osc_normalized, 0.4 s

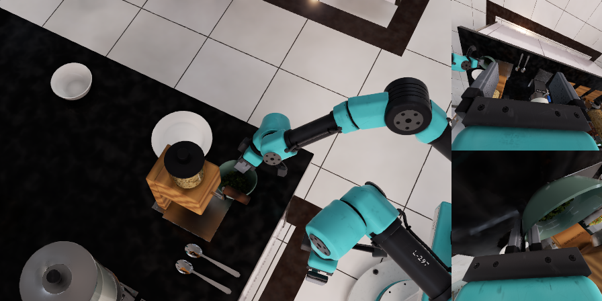R 777 -115 64, 42 37 -83, 2 91 42, 9. L 493 195 490, 0 0 -100, 0 100 0, 94. Camera 554 505 1648, 16 -38 -91, -95 -32 -4

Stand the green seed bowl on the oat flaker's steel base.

[0.308, 0.268, -0.053, 0.063, 0.002, -0.187, 1.00, 0.000, 0.001, 0.000, 0.000, 0.000, 0.000, -1.00]
